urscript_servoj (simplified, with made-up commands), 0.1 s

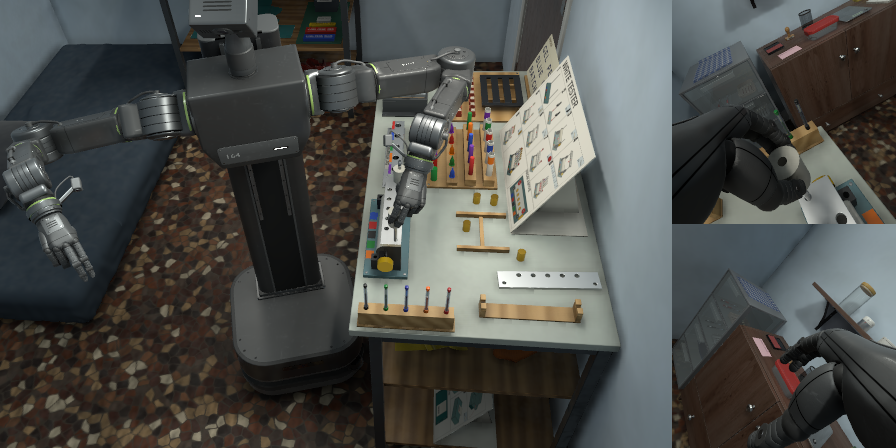R joints 132 103 -112 122 97 -54 -5, 442 -372 292, 31 14 -94, 85 40 34, 71, tips 13 -3 105, 20 81 105, 5 81 106, -8 34 56, -18 33 50. L joints 112 104 -109 138 92 -55 23, 360 282 196, -8 -30 -95, -96 28 0, 23, tips 13 -22 104, 20 -56 105, 6 -58 105, -8 -36 47, -18 -35 43. Torso joints 699. Base. Camera 1298 59 1190, -69 6 -72, 17 98 -7
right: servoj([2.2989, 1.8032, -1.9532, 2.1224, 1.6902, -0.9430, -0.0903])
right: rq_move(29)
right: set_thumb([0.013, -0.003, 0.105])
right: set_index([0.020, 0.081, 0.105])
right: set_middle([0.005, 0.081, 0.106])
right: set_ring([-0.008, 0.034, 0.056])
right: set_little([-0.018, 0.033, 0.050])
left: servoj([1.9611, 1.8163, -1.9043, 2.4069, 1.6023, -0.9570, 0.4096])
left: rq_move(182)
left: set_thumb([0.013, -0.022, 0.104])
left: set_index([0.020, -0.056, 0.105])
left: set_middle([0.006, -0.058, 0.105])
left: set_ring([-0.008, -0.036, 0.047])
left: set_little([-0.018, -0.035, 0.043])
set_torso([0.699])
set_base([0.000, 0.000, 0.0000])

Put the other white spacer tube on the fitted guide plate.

right: rq_move(27)
right: set_index([0.020, 0.082, 0.106])
right: set_middle([0.005, 0.082, 0.106])
right: set_little([-0.017, 0.033, 0.050])
left: servoj([1.9474, 1.8169, -1.9184, 2.4088, 1.5841, -0.9369, 0.4097])
left: rq_move(231)
left: set_thumb([0.013, -0.041, 0.098])
left: set_index([0.019, -0.049, 0.103])
left: set_middle([0.005, -0.048, 0.102])
left: set_ring([-0.008, -0.035, 0.048])
